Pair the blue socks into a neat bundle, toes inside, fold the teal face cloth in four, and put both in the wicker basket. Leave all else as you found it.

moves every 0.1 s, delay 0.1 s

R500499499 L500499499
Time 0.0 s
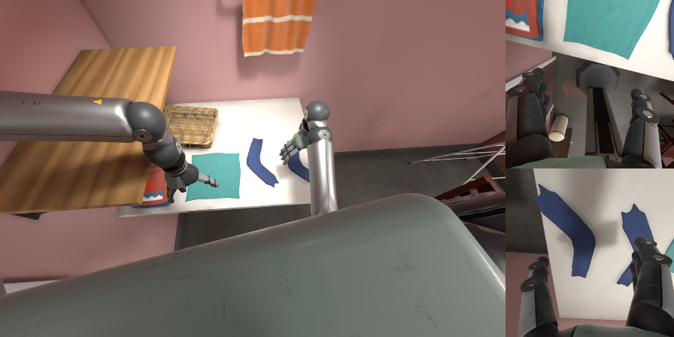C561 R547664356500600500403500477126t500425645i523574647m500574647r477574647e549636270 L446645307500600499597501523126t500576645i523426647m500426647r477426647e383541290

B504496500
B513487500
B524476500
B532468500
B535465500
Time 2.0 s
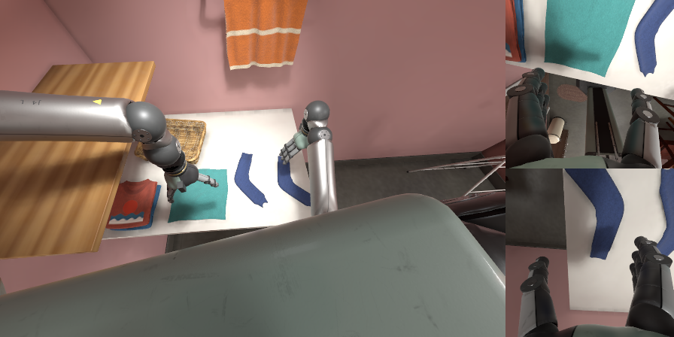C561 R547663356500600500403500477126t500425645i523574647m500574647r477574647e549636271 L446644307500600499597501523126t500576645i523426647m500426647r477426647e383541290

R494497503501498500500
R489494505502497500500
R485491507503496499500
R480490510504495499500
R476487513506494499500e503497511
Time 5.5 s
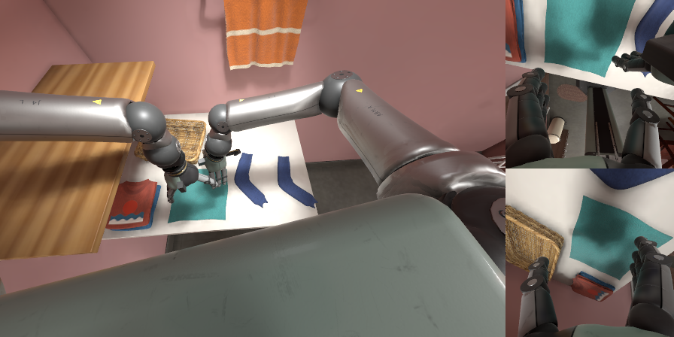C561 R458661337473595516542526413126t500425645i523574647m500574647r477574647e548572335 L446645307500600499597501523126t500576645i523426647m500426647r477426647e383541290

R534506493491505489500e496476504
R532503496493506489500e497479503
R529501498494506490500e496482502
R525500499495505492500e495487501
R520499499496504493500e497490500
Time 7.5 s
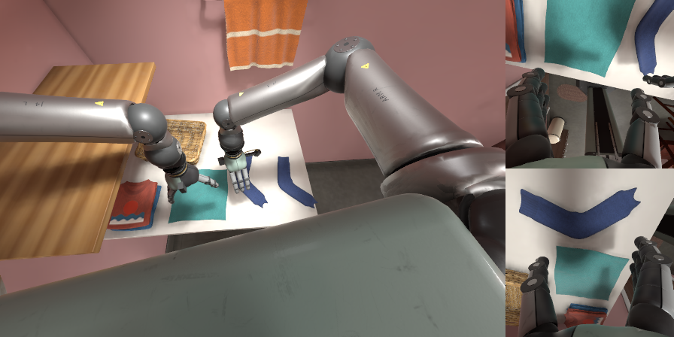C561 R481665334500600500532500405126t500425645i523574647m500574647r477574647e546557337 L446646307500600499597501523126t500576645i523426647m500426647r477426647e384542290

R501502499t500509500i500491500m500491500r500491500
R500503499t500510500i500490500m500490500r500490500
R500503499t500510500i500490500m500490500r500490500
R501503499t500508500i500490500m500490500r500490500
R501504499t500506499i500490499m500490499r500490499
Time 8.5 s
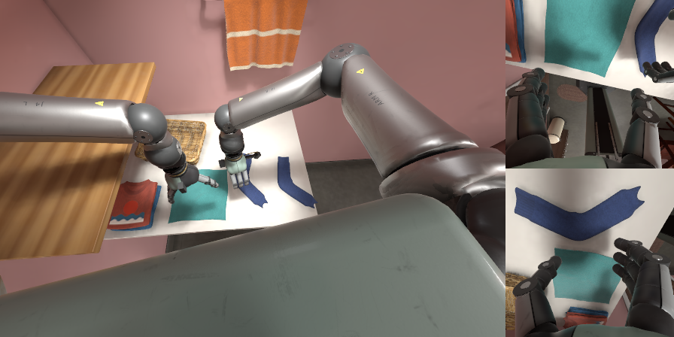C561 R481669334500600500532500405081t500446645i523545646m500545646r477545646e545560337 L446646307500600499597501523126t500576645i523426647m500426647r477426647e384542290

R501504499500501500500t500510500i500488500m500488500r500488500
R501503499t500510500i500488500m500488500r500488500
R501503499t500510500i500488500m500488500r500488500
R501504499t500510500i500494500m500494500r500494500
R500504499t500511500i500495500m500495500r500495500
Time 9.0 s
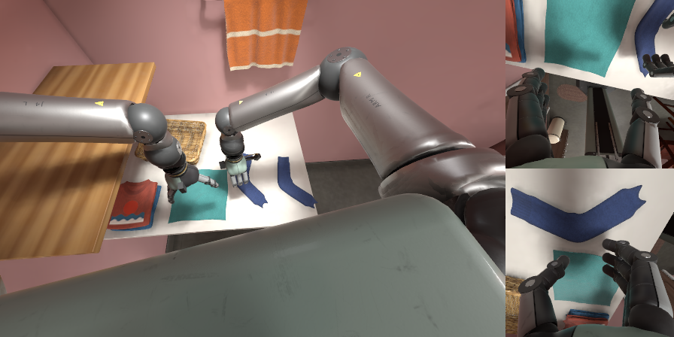C561 R481671334500600500531500405051t500459645i523527646m500527646r477527646e544561337 L446646307500600499597501523126t500576645i523426647m500426647r477426647e384542290

R500504499t500512500i500496500m500496500r500496500
R501504499t500512500
R501503499t500503500
R501503500t500510497i500494498m500494498r500494498
R501504500t500502500i500499500m500499500r500499500
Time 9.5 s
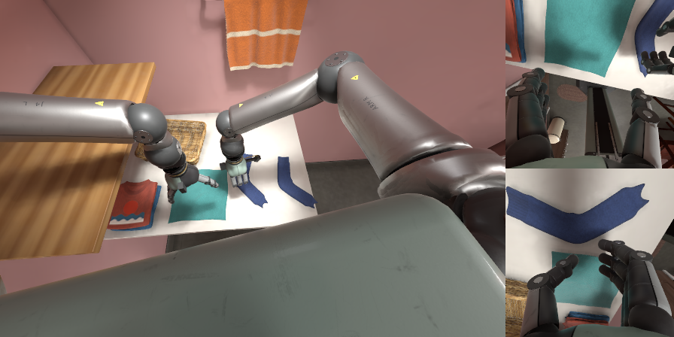C561 R481674334500600500531500405030t500473645i523521646m500521646r477521646e544563336 L446646307500600499597501523126t500576645i523426647m500426647r477426647e384542290

R501504499t500503499
R501503499t500508498i500497500m500497500r500497500
R500503499t500501501i500502501m500502501r500502501
R500503498t500503500i500499500m500499500r500499500
R501503498t500497501i500503500m500503500r500503500
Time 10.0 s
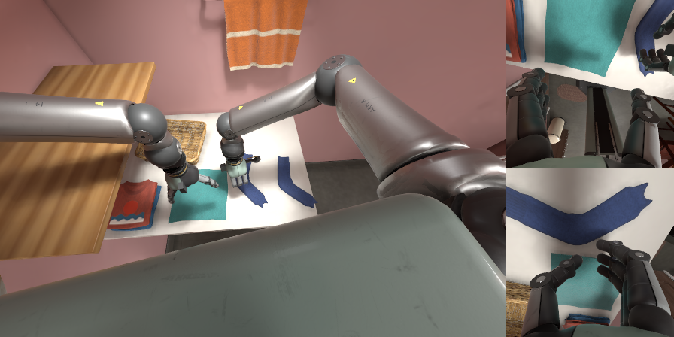C561 R481677334500600500531500405022t500479644i523519646m500519646r477519646e543565336 L446646307500600499597501523126t500576645i523426647m500426647r477426647e384542290

Rt500498501i500502500m500502500r500502500
hold
hold
R504506502
R507515504
R511525507
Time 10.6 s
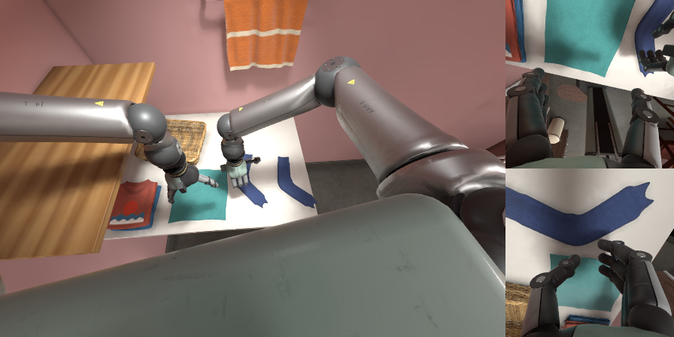C561 R482678334500600500531500405026t500477645i523521646m500521646r477521646e544566336 L446646307500600499597501523126t500576645i523426647m500426647r477426647e384542290

R513532509
R511531506
R508527503501500500500
R503517501
R501510500
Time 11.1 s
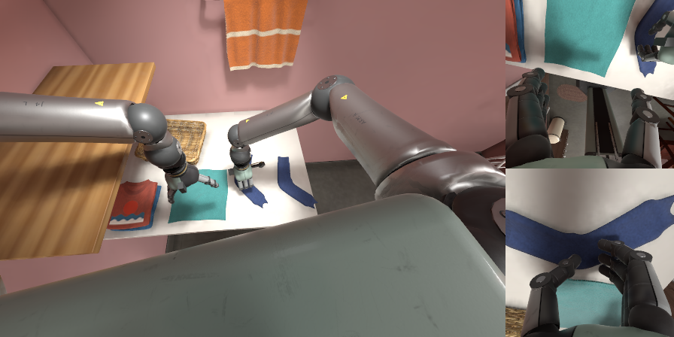C561 R487694338500600500531500405026t500477645i523521646m500521646r477521646e544575334 L446646307500600499597501523126t500576645i523426647m500426647r477426647e383542290

R500504499
hold
hold
hold
R500501499
R500504499
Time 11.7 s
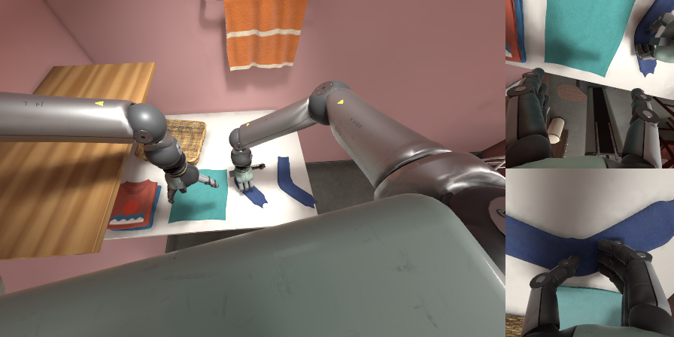C561 R487697338500600500531500405026t500477645i523521646m500521646r477521646e544577333 L446646307500600499597501523126t500576645i523426647m500426647r477426647e384542290

R501505499
R501499499
hold
hold
hold
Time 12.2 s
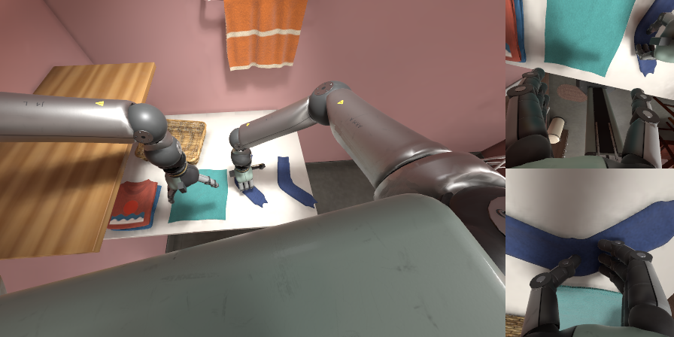C561 R487697339500600500531500405026t500477645i523521646m500521646r477521646e544577333 L446646307500600499597501523126t500576645i523426647m500426647r477426647e384542290

hold
hold
R501501499
R500502499t500501500i500499500m500499500r500499500
R500502499t500505500i500496500m500496500r500496500
R500502500
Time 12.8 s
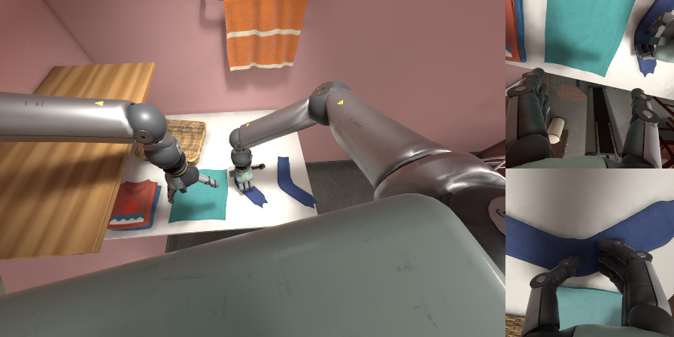C561 R487697339500600501531500405026t500478645i523521646m500521646r477521646e544577333 L446646307500600499597501523126t500576645i523426647m500426647r477426647e384542290

Rt500505500i500496500m500496500r500496500
Rt500505500i500496500m500496500r500496500
R501502499i500496500m500496500r500496500
Rt500504500i500496500m500496500r500496500
Rt500504500i500496500m500496500r500496500
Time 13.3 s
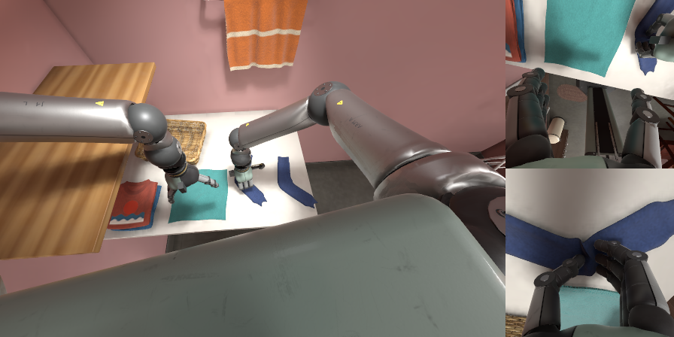C561 R487697339500600501531501405014t500484645i523515646m500515646r477515646e543577333 L446646307500600499597501523126t500576645i523426647m500426647r477426647e384542290

Rt500504500i500496500m500496500r500496500
Rt500504500i500496500m500496500r500496500
Rt500504501i500496501m500496501r500496501
Rt500504501i500496501m500496501r500496501
R501501499t500504500i500495500m500496500r500496500
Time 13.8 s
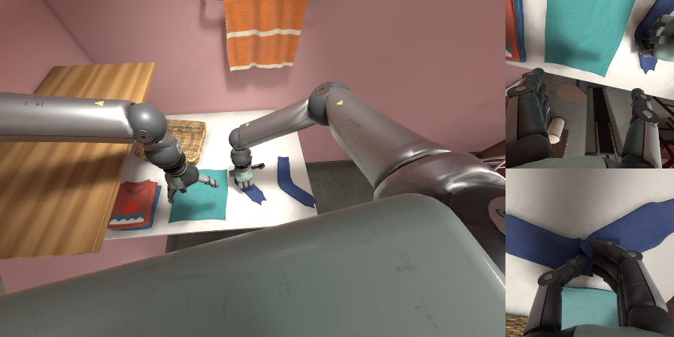C561 R487697339500600501531501405003t500489645i523510646m500510646r477510646e543577333 L446646307500600499597501523126t500576645i523426647m500426647r477426647e384542290

R501495500t500505500i500494500m500494500r500495500
R500487502t500501500i500494500r500494500
R499480504t500501499i500495500m500493499r500495500
R499480503t500506498i500498499m500495498r500499499
R500487502t500511496i500497498m500494497r500498498
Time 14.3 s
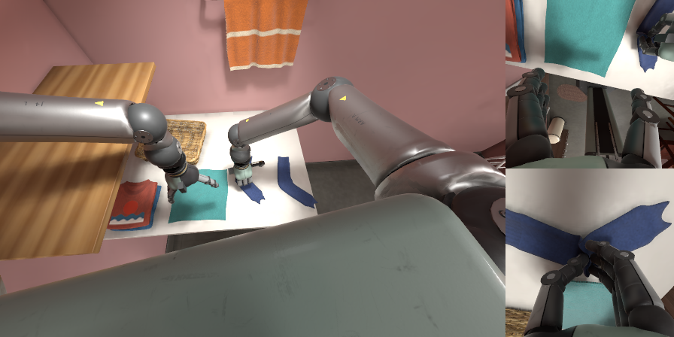C561 R486692340500600500531500405001t500489646i523502647m500507648r477503647e545574334 L446646307500600499597501523126t500576645i523426647m500426647r477426647e384542290

R501495500t500515494i500496498m500492496r500496498
Rt500514494i500496498m500490496r500496498
Rt500513494
Ri500499499
hold
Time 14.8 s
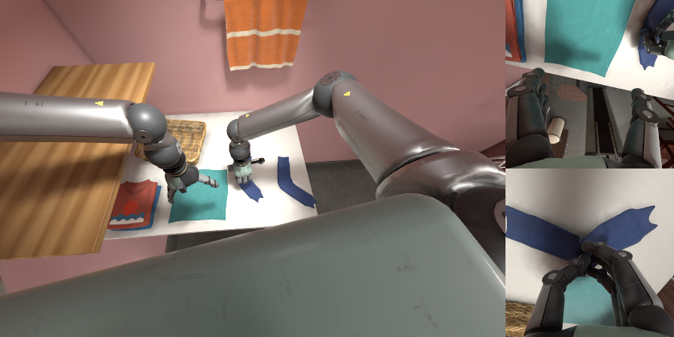C561 R486689341500600500531500405000t500493645i523497644m500510649r477499644e545572335 L446646307500600499597501523126t500576645i523426647m500426647r477426647e384542290

R500497500
R499490502
R498479506
R497465511
R496455514
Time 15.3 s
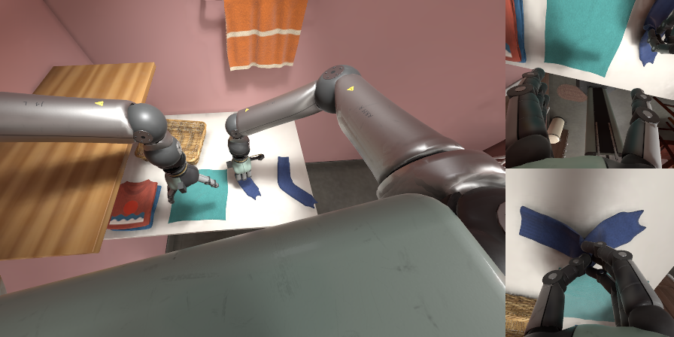C561 R485683343500600500531500405000t500493645i523497644m500510649r477499644e546569335 L446646307500600499597501523126t500576645i523426647m500426647r477426647e384542290

R494449515
R495447517e500465503
R501452519
R509460522499501500500
R523472526499503500500
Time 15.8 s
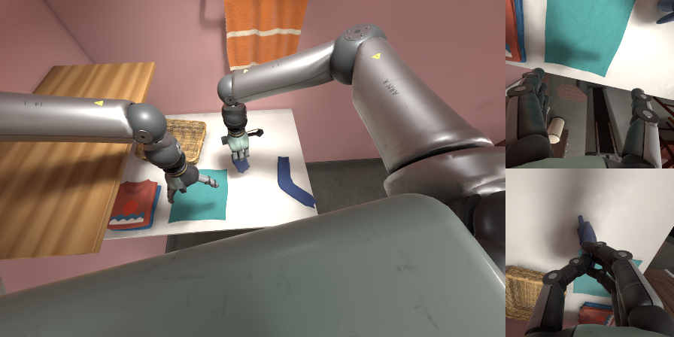C561 R484658352500600501531501405000t500493645i523497644m500510649r477499644e548552338 L446645307500600499597501523126t500576645i523426647m500426647r477426647e384542290

R536483530500504500500
R545490533500505500500
R548494535500506500500
R548495534500506499500
R547495533500506499500
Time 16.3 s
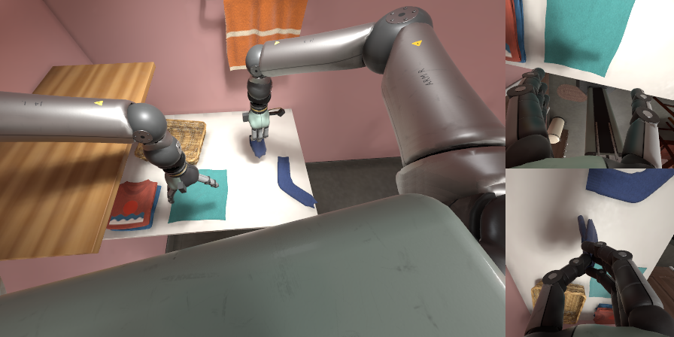C561 R505649371500600500522500403000t500493645i523497644m500510649r477499644e562546337 L446645306500600499597501523126t500576645i523426647m500426647r477426647e383542289

R545495532501505500500
R543498527502505500500e516498497
R534505514503504500500e515499497
R524514499505503500500e522506496
R515523482507501501500e528512493
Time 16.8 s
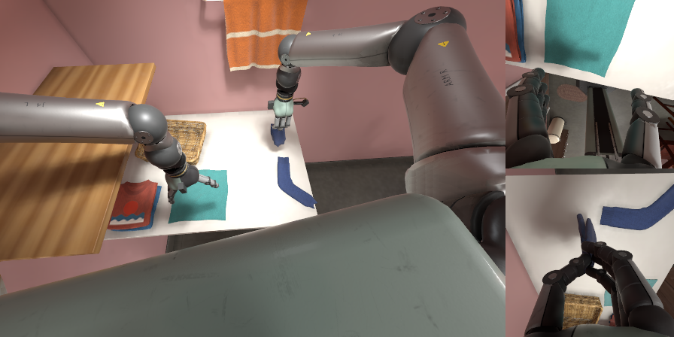C561 R527650384500600503513503401000t500493645i523497644m500510649r477499644e574546335 L446646306500600499597501523126t500576645i523426647m500426647r477426647e383542289

R509529471508500501500
R507530467509500501500
R508529466509500501500
R510530465508500501500
R510529466508500502500
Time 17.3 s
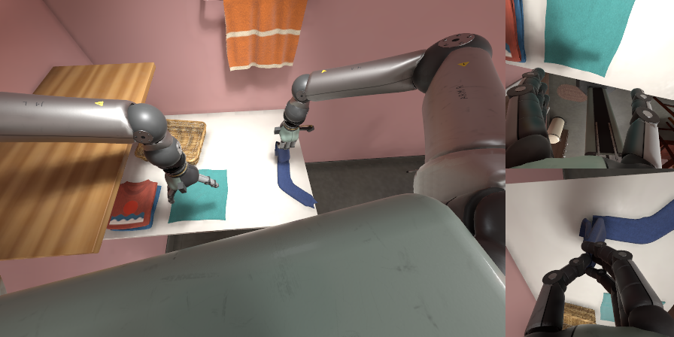C561 R533666369498598518513518402000t500493645i523497644m500510649r477498644e589553330 L446646307500600499597501523126t500576645i523426647m500426647r477426647e383542290

R510529465508500502500
R510529465508500501500
R510529465507500501500e516524487
R510527467506500501500e515526485
R510524468
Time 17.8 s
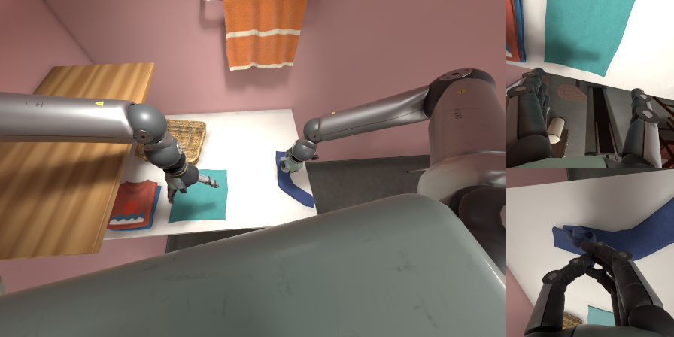C561 R538682351496595531512532406000t500493645i523497644m500510649r477498644e599564323 L446646307500600499597501523126t500576645i523426647m500426647r477426647e383542290

R509520470502500500500e511518488
R509517472e512518486
R507512477
R504507484
R502504490
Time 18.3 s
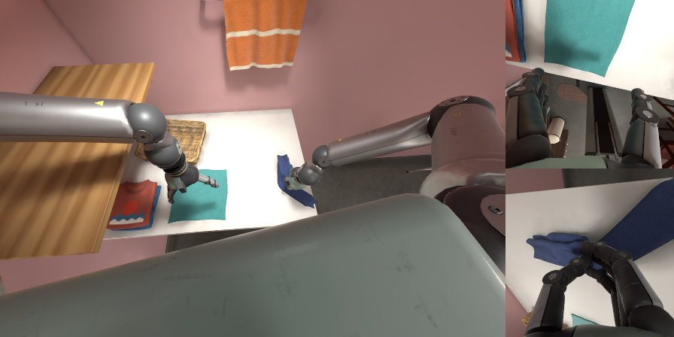C561 R542691338496594534512534407000t500493645i523497644m500510649r477498644e606574316 L446645307500600499597501523126t500576645i523426647m500426647r477426647e383542290

R500501495
hold
R500499499
hold
Rt500511494i500501500m500489495r500501500
R500499498t500503497i500508502m500495497r500507502
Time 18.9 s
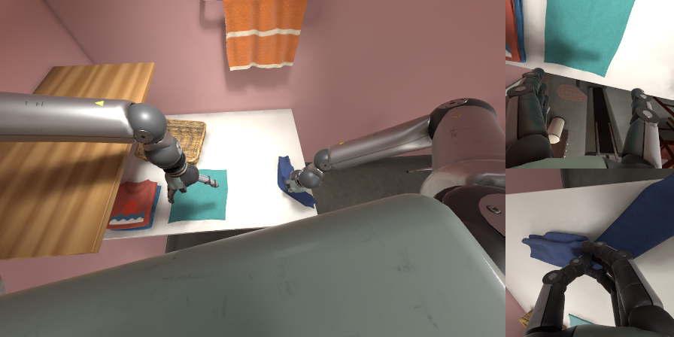C561 R543693335496594534512534407000t500493645i523497644m500510649r477498644e607574315 L446646307500600499597501523126t500576645i523426647m500426647r477426647e383542290

Rt500491499i500516502m500505498r500516502
R500499497t500485500i500521502m500510498r500516501
R500498496t500484500m500512499r500516501
R500498495t500490501i500510501m500508500
R500498495m500503500
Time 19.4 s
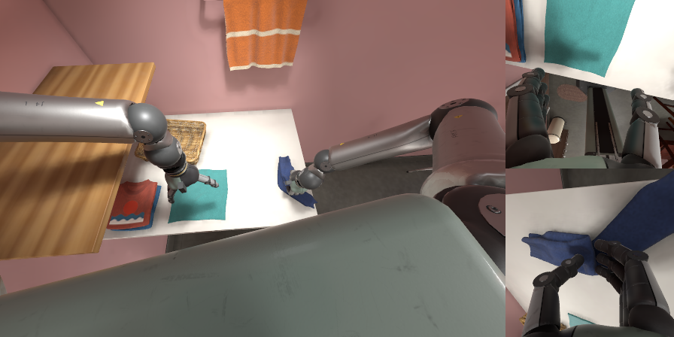C561 R543692334496594534512534407022t500480645i523518646m500520646r477517646e607574315 L446646307500600499597501523126t500576645i523426647m500426647r477426647e383542290

R500498495t500498500
R500498495
R500497494i500501500
R501494494
R501488492498500500500
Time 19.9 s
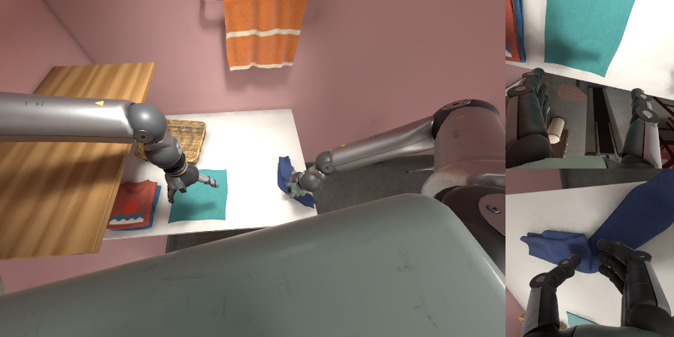C561 R543691332496594534512534407026t500477645i523521647m500521647r477521647e608574314 L446646307500600499597501523126t500576645i523426647m500426647r477426647e383542290

R500481491494499500500
R500475492487499499500
R502473491482497497500t500498500i500502500m500502500r500502500
R507475487480490496500
R512481480483481496500r500502500
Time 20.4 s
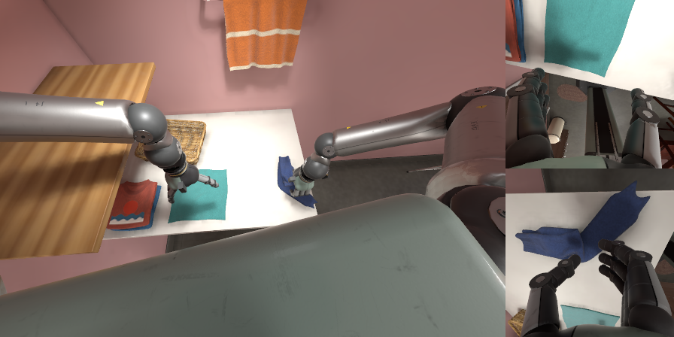C561 R544680327497599513517514402028t500476645i523522647m500522647r477522647e609568315 L446646307500600499597501523126t500576645i523426647m500426647r477426647e383542290

R517488470491472497500e511489493
R521493464498466499500e518492484
R521495463501465501500e525496475
R519497467501468501500e526502471
R514498476501477500500
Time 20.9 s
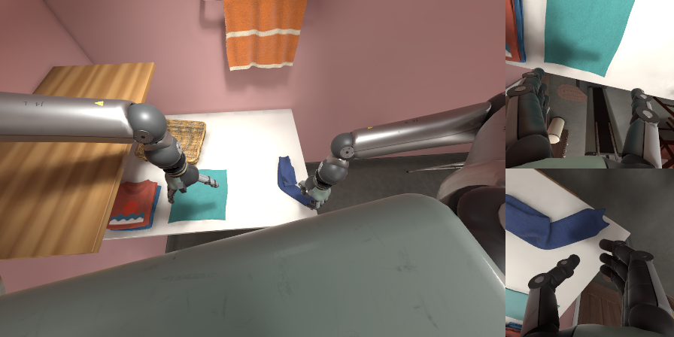C561 R555675310497600502567503426030t500475645i523523647m500523647r477523647e618562308 L446645307500600499597501523126t500576645i523426647m500426647r477426647e383542290

R508498486501486500500
R502499493500493500500
R500499497500498500500
hold
hold
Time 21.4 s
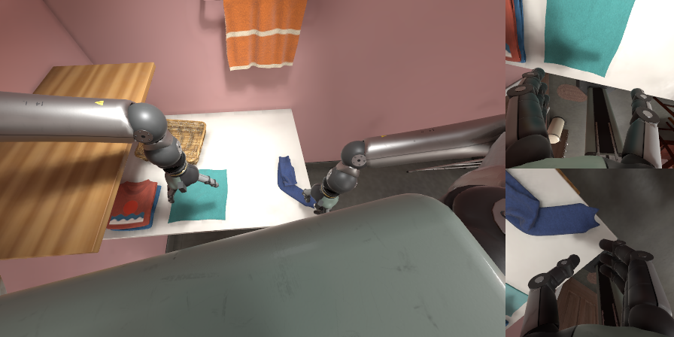C561 R558675305497600502580504440030t500475645i523523647m500523647r477523647e624562301 L446646307500600499597501523126t500576645i523426647m500426647r477426647e383542290

hold
hold
R499500499
R498500499
hold
hold
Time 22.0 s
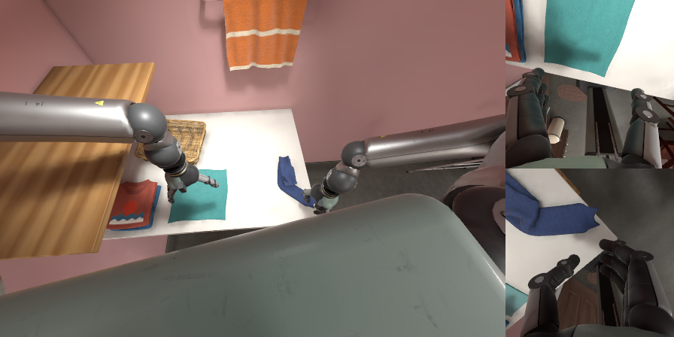C561 R557675305497600502580504439030t500475645i523523647m500523647r477523647e623563301 L446645307500600499597501523126t500576645i523426647m500426647r477426647e383542290

R502504503
R505512508
R508522514
R510529519
R510531519500499500500
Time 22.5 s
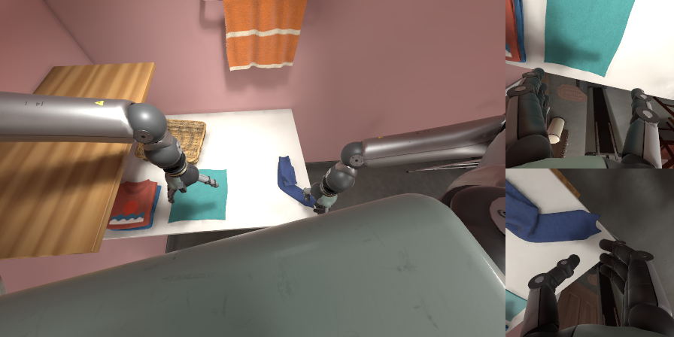C561 R559679308497600502579504439030t500475645i523523647m500523647r477523647e623564302 L446645307500600499597501523126t500576645i523426647m500426647r477426647e383542290

R509530515
R505526508
R502521503
R500514500
R500508499
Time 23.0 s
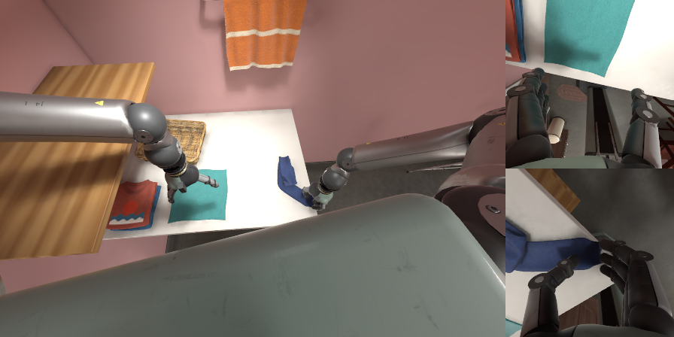C561 R563696316497600502580503440030t500475645i523523647m500523647r477523647e619570305 L446645307500600499597501523126t500576645i523426647m500426647r477426647e383542290

hold
hold
hold
R499502500t500501500i500498500m500499500r500500501
R498502500t500504500i500495500m500496500r500497501
R497502501i500495500
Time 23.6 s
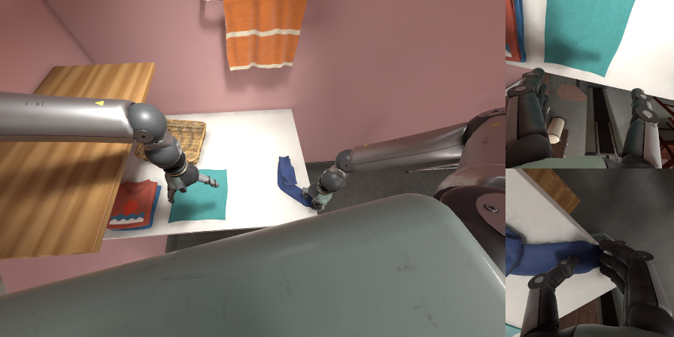C561 R564698316497600501580503440030t500475645i523523647m500523646r477523646e618571306 L446646307500600499597501523126t500576645i523426647m500426647r477426647e383542290

R497502501t500504501i500495500m500496501r500496501
R498502501t500504501i500495500m500496501r500496501
R498502501t500504500i500495499m500496500r500496500
R497503501t500505500i500494500m500494500r500495500
R497503501t500506500i500499500m500494500
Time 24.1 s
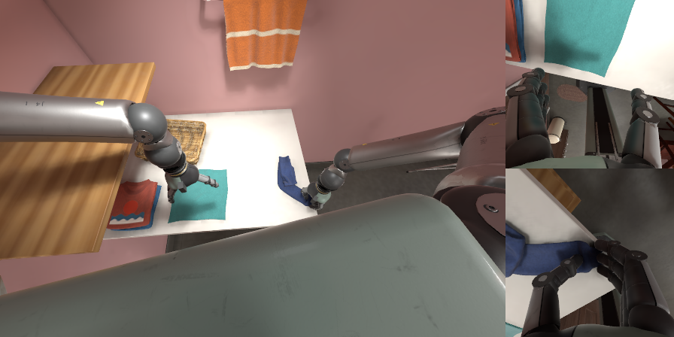C561 R563697317497600502580503440020t500480645i523517647m500518647r477517646e618571306 L446645307500600499597501523126t500576645i523426647m500426647r477426647e383542290

R497502501m500495500r500496500
R497502501t500505500m500495500r500496500
Rt500505500m500495500r500496500
R498502500t500505500m500495500r500496501
R497502500m500495500r500496501
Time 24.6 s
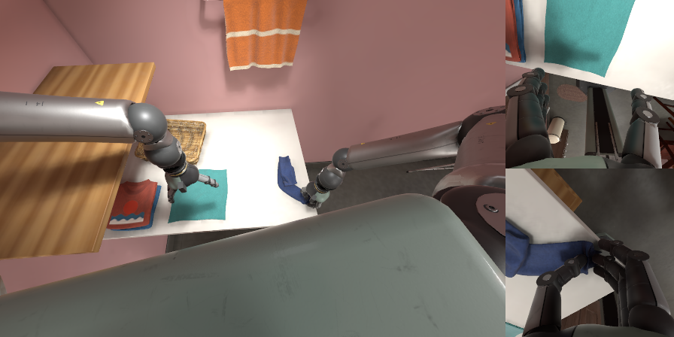C561 R562697318497600502580504440006t500487645i523521648m500510647r477511646e617572307 L446645307500600499597501523126t500576645i523426647m500426647r477426647e383542290

R497501501t500504500m500494500r500496500
R495495502t500499500i500494498m500494500r500495500e496496506
R494487503t500499500m500493499r500495500
R493480502m500493499r500495500
R495479501t500501499m500496498r500498500
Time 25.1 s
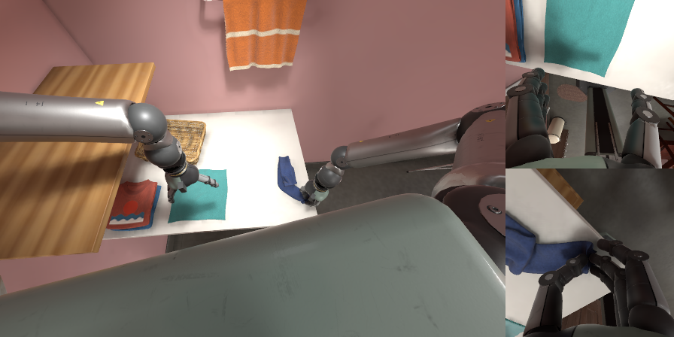C561 R560695319497600502580504440001t500488645i523518647m500506648r477505647e616570308 L446646307500600499597501523126t500576645i523426647m500426647r477426647e383542290

R497486500t500506498i500497499m500495498r500499499
Rt500509497i500496499m500494497r500499499
R500499499t500511496i500495499m500493497r500498499
Rr500498499
Ri500498499m500491496
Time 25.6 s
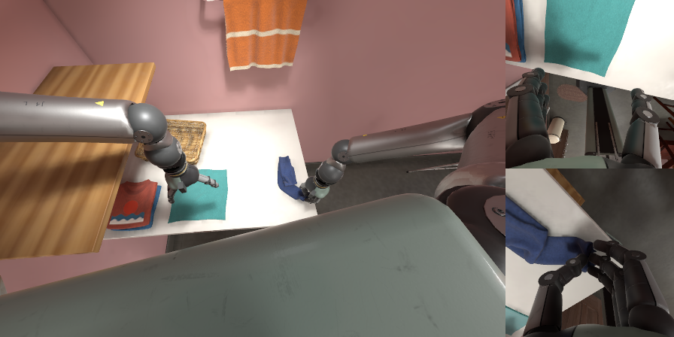C561 R559690319497600502580504440000t500489645i523513646m500506648r477502646e617568308 L446646307500600499597501523126t500576645i523426647m500426647r477426647e383542290

Rt500509496i500499499r500498499
R499498500
R495495503500503500500
R489491507500507499500
R480484514499513498500
